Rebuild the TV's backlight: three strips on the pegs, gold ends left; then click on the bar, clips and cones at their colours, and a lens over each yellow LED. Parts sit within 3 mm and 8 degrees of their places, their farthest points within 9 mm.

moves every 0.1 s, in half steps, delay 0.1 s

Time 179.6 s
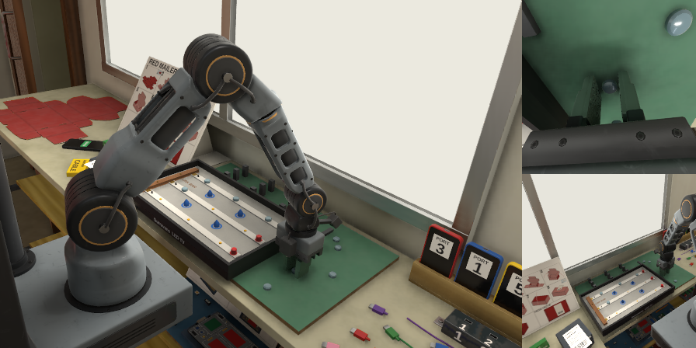C528 R530670459500600500570500429024e485551440

hold
R500500500500502500475
hold
hold
hold
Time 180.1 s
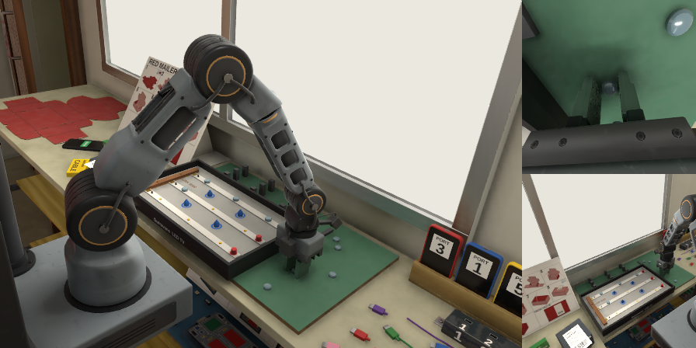C528 R530670459500600500570500428017e485551440

hold
hold
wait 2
R498480501
R494458507
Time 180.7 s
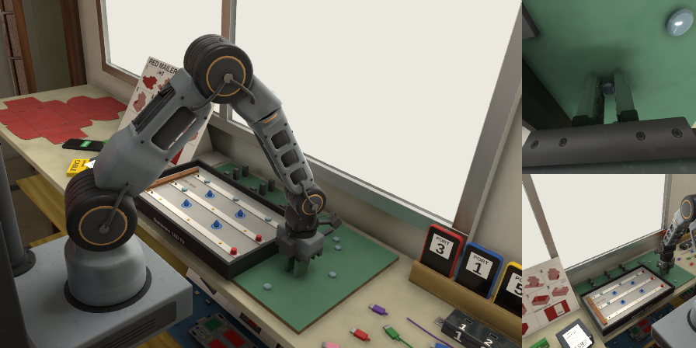C528 R530670459500600500570500428016e485551440

R476442524
R454442543
R436454562
R424470571
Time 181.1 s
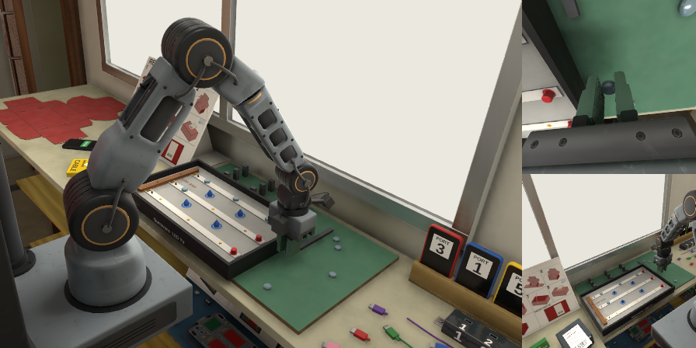C528 R522658467501600500570499428016e473543441

R421486577
R418494578
R418498578
R421500577
